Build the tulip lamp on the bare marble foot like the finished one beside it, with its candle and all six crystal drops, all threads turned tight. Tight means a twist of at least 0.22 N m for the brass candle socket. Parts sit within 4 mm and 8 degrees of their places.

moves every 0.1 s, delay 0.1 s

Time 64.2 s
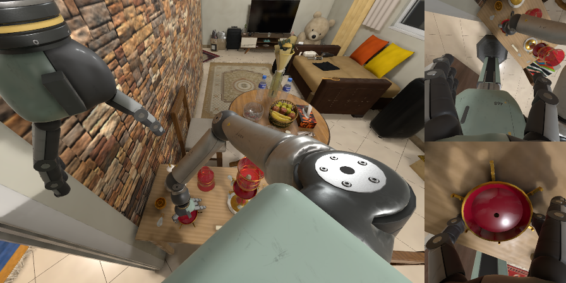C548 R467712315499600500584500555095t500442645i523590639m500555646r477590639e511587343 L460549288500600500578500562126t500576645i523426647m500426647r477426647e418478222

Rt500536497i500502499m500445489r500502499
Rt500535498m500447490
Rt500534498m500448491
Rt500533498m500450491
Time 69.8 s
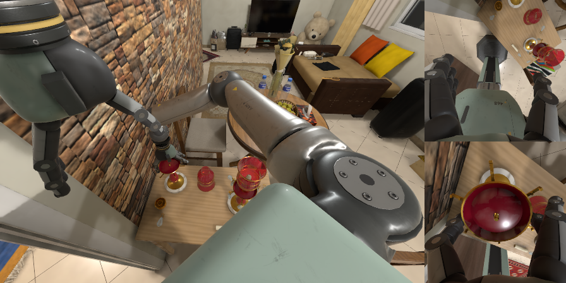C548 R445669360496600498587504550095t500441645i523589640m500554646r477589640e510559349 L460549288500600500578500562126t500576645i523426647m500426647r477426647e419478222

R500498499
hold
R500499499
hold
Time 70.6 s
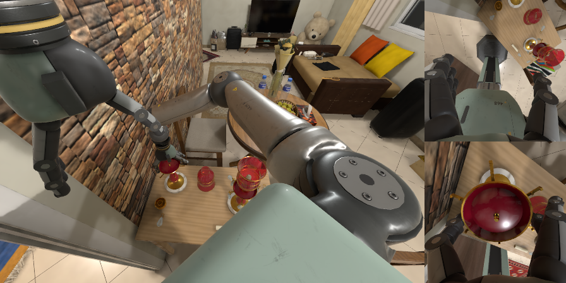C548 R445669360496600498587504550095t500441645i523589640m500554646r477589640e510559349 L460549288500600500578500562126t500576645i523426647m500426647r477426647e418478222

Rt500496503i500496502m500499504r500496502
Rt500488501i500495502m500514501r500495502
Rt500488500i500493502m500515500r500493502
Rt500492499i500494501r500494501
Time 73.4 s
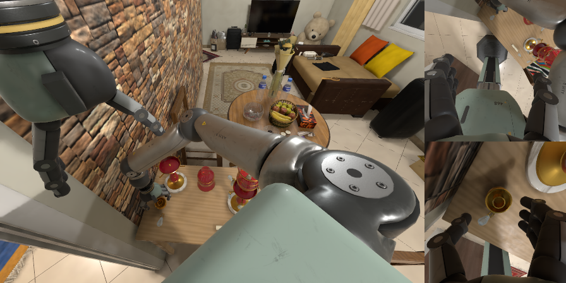C548 R430695326501600500577499564082t500449645i523549647m500549647r477549647e488578333 L460549288500600500578500562126t500576645i523426647m500426647r477426647e419478222

R501501501500500501500
hold
R501499499
hold
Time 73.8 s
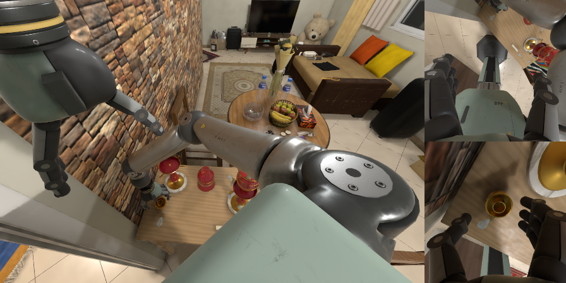C548 R430697327500600500577500564082t500449645i523549647m500549647r477549647e488579332 L460549288500600500578500562126t500576645i523426647m500426647r477426647e419478222

R501502499t500504500i500497500m500497500r500497500
R501507500t500506500i500496500m500495500r500496500
R502514501t500505500i500496500r500496500
R502521502i500496500m500495500r500496500
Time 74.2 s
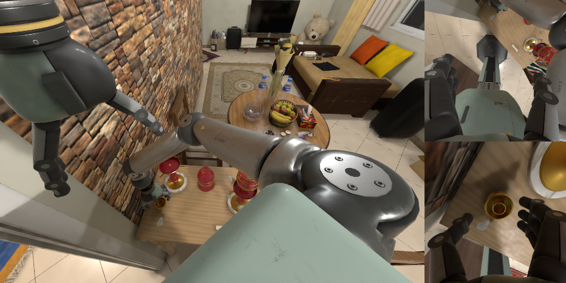C548 R430699327500600500577500564075t500453645i523546647m500546647r477546647e488580332 L460549288500600500578500562126t500576645i523426647m500426647r477426647e419478222

R502521501i500497500m500497500r500496500
R502515500t500502500
R501508500t500501500m500498500r500499500
R501503499t500509499i500494499m500494499r500495499
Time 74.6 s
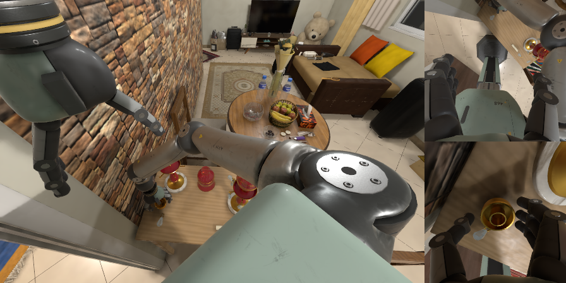C548 R431707328500600500577500564070t500455645i523543647m500542647r477542647e487586328 L460549288500600500578500562126t500576645i523426647m500426647r477426647e419478222

Rt500501500i500500499m500499500r500500499
Ri500501500m500501500r500501500
Ri500502500m500503500
Rm500502500
Rm500501500
R501499500
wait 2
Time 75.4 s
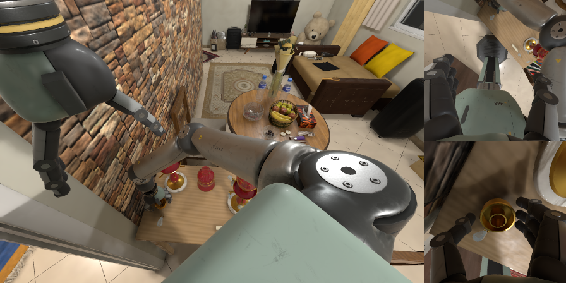C548 R430708328500600500577500564068t500457645i523542646m500542646r477542647e487587328 L460549288500600500578500562126t500576645i523426647m500426647r477426647e419478222

hold
Rt500503500i500496500m500496500r500497500
Rt500507500i500493500m500493500r500493500
Rt500510500i500490500m500490500r500490500
Rt500512500i500489500m500493500r500489500
Rt500501500i500501500m500500499r500500499
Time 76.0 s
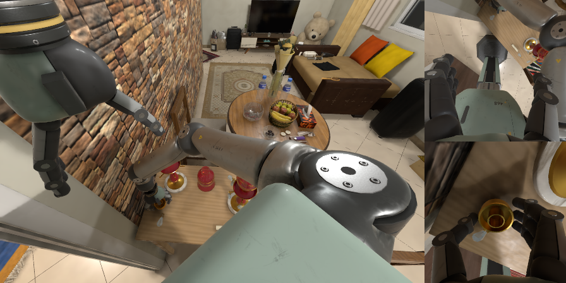C548 R430708328500600500577500564055t500463645i523534646m500535647r477535647e487587328 L460549288500600500578500562126t500576645i523426647m500426647r477426647e419478222

Rt500508498i500499499m500496499r500498499
Rt500521494i500492498m500488498r500492498
Rt500532488i500484497m500480497r500484497
Rm500478495
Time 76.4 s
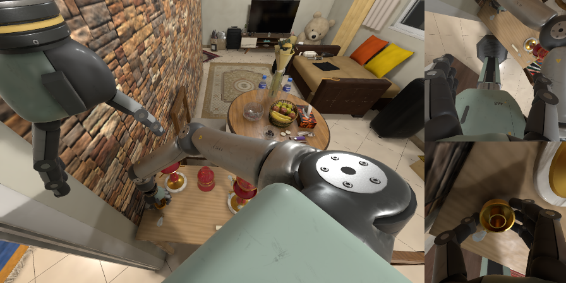C548 R430708328500600500577500564051t500469644i523529645m500537646r477530646e487587328 L460549288500600500578500562126t500576645i523426647m500426647r477426647e419478222

Rt500532487i500484496m500471493r500483496
Ri500483496
Rt500531488r500483496
Ri500484496
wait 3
R501497500
R501494500
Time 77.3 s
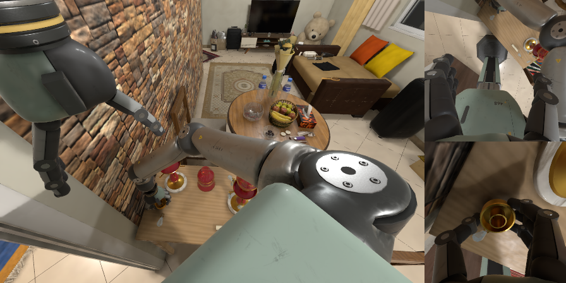C548 R430708328500600500577500564050t500469644i523528646m500537647r477528646e487587328 L460549288500600500578500562126t500576645i523426647m500426647r477426647e419478222

R502487498
R504478495500499500500
R508468491500498500500
R512458486501497500500
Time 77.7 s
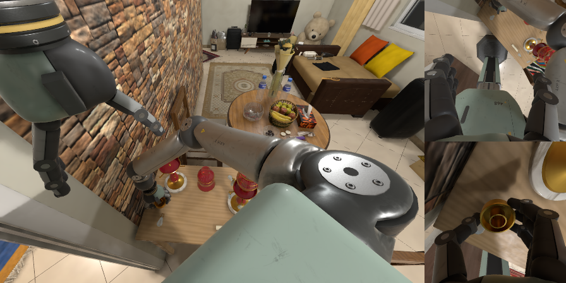C548 R432701326500600500576500565050t500469644i523528646m500537647r477528646e488583331 L460549288500600500578500562126t500576645i523426647m500426647r477426647e419478222

R517450485501496500500e512464521
R519445488501494500500
R519443498501493500500
R518443509501493499500
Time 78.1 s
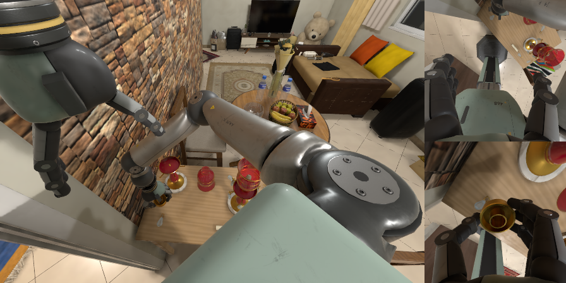C548 R439679321499600502571500570049t500469644i523528646m500537647r477528646e494568340 L460549288500600500578500562126t500576645i523426647m500426647r477426647e418478222

R517445520500493499500
R516450530500493499500
R514459539499493499500
R512472546498493499500
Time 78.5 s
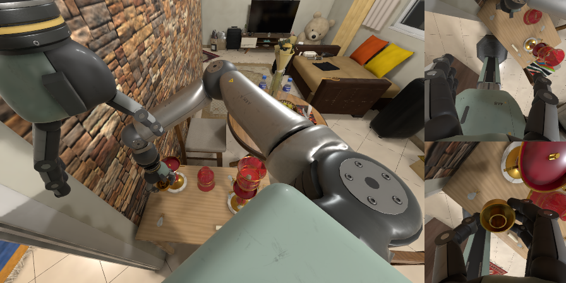C548 R446657331499600502564499577049t500469644i523528646m500537647r477528646e505551348 L460549288500600500578500562126t500576645i523426647m500426647r477426647e418478222

R509486549498494499500
R506497546499496499500
R503502535500498499500
R502503522500499500500
